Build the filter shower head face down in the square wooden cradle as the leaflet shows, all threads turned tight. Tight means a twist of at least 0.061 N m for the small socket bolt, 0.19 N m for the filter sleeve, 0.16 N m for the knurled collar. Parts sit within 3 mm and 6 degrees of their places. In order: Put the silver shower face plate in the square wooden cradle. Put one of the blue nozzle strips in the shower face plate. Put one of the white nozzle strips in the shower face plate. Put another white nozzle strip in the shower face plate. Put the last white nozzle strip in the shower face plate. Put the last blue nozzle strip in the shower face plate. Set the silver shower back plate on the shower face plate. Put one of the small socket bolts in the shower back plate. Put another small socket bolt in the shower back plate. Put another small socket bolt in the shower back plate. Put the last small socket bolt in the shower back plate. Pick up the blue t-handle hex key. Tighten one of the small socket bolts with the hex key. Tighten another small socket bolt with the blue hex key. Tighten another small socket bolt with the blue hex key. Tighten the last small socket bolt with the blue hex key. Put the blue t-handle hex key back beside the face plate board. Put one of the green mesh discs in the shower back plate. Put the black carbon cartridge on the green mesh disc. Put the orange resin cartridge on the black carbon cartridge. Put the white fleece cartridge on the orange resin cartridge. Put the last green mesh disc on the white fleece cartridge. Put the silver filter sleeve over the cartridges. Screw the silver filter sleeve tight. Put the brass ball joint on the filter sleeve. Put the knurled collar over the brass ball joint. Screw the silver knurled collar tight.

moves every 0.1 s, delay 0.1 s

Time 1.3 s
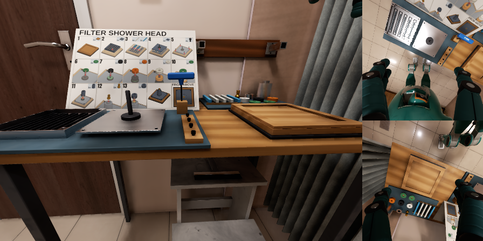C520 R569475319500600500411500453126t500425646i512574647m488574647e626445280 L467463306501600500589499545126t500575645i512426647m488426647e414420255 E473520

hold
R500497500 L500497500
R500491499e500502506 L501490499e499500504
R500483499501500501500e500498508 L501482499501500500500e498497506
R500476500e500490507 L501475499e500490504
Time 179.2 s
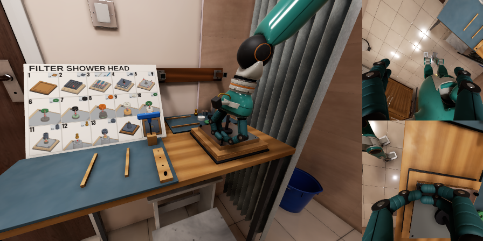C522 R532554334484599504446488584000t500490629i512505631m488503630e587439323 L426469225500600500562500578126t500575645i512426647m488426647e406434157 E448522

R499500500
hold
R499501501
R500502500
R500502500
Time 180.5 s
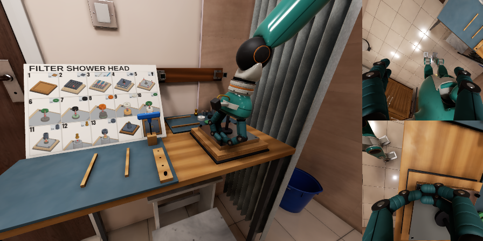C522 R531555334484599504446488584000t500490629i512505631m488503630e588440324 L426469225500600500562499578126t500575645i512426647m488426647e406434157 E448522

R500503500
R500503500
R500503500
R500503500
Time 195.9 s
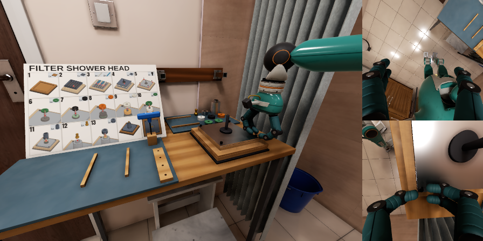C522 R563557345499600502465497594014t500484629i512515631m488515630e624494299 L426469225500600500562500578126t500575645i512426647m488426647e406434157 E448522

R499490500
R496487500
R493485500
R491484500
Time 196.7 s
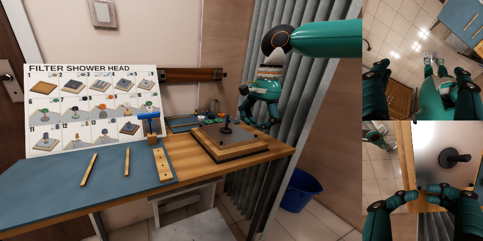C522 R559548345499600503465497594014t500484629i512515631m488515630e622491302 L426469225500600500562500578126t500575645i512426647m488426647e406434157 E448522

hold
Rt500498503i500502502m500503503
Rt500487512i500515511m500515512
Rt500466518i500536518m500536518
Rt500451513i500548513m500547513
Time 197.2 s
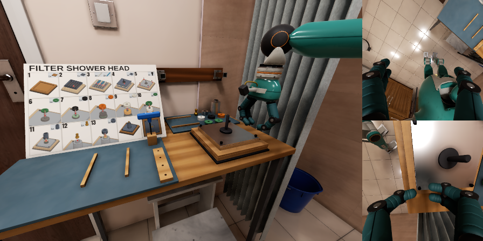C522 R559548345499600502465497594031t500476638i512523639m488524639e622491302 L426469225500600500562499578126t500575645i512426647m488426647e406434157 E448522

Rt500458504i500542504m500542504
Rt500474498
Rt500488498i500512498m500512498
hold
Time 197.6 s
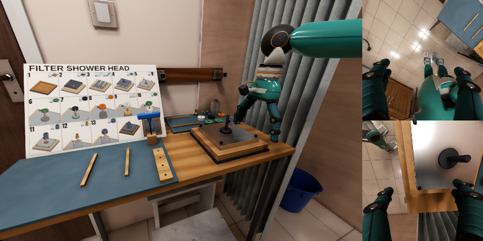C522 R559548345499600502465497594126t500427646i512571647m488571648e622491302 L426469225500600500562500578126t500575645i512426647m488426647e406434157 E448522

Rm500502499
R499494500
R499485500
R495474500
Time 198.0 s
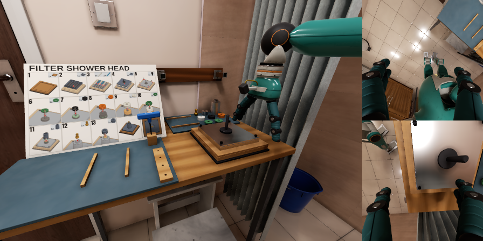C522 R559546345499600503465497594126t500424646i512574647m488574647e622490303 L426469225500600500562500578126t500575645i512426647m488426647e406434157 E448522

R488464500
R484466501500496500500t500509500i500491500m500492500
R485477501500489499500t500513500i500488500m500488500
R488487501500484499500t500510499i500490499m500489500
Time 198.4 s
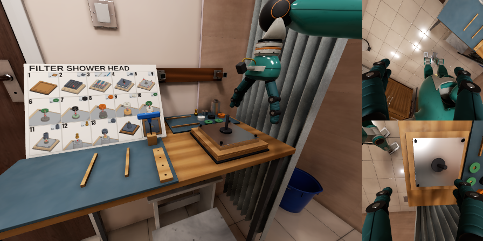C522 R554533345499600503461497592121t500430647i512569647m488569647e620486307 L426469225500600500562500578126t500575645i512426647m488426647e406434157 E448522

R489492501500482500500t500508499i500490499m500489500
R489494500500481500500t500506500i500489500m500489500
R488495500500480500500t500506500i500488500m500489500
R487496501500481500500t500506500i500488500m500489500
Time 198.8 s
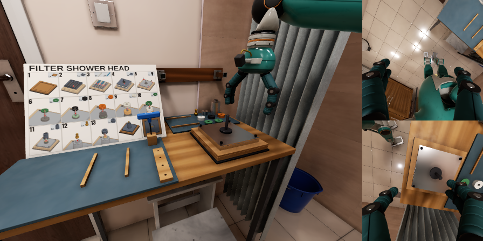C522 R548529345499600502438498578096t500441646i512555647m488554647e616483312 L426469225500600500562500578126t500575645i512426647m488426647e405434157 E448522

R486497501500481500500t500507500i500488500m500489500
R485498500501481500500t500507500i500488500m500489500
R485498500501481500500t500508500i500488500m500489500
R484499501500481500500t500509500i500488500m500488500e491487510
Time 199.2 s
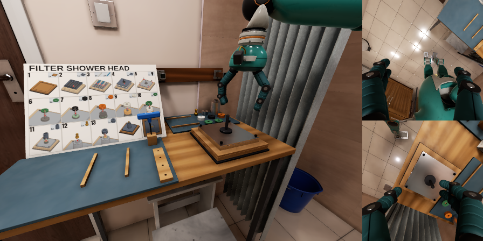C522 R542528345499600502418498557074t500449646i512540647m488541647e613479316 L426469225500600500562500578126t500575645i512426647m488426647e406434157 E448522

R483500501500481500500t500509500i500488500m500488500e488484511
R483500500500481500500t500509500i500488500m500488500
R483501500500481500500t500510500i500495500m500494500
R482500501501481500500t500511500i500495500m500494500
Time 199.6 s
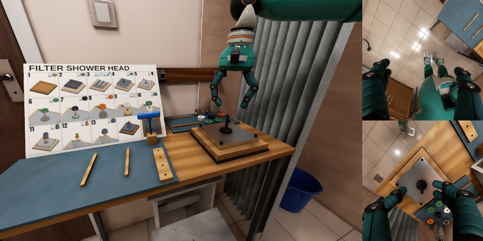C522 R535528345499600501405498532050t500460646i512526647m488528647e608473321 L426469225500600500562500578126t500575645i512426647m488426647e405434157 E448522

R482501501501481500500t500512500
R482501501500481500500t500502499
R482501501500481500500t500505498i500495499m500495499
R482501501500481501500t500502500i500499500m500499500
